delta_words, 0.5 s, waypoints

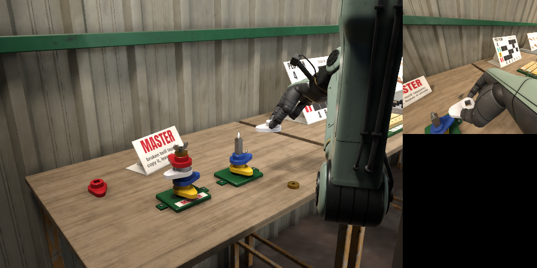R 201 261 913, -58 80 14, 20 -2 98, 18, tips 20 31 149, 20 81 150, 8 54 76, -13 52 67. Base. Camera 427, -1 31 95, 100 3 0

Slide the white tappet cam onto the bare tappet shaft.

R left 93 up 10 near 19 ccw 15 tipright 3 close 15t501519495i503481495r500500500 B500500500
